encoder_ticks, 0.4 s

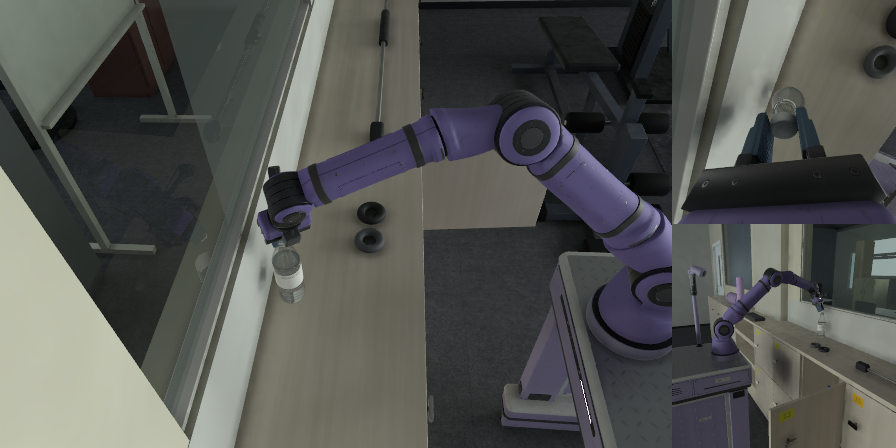R joints 10 42 26 69 -43 67 -97, 1011 -73 1215, 24 -34 -91, -85 -52 -3, 31. Camera 781 642 2023, 11 -68 -73, -99 -10 -6
2156,2528,2345,2829,1554,2806,949,31

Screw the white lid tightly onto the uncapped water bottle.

2205,2584,2403,2730,1667,2897,849,0
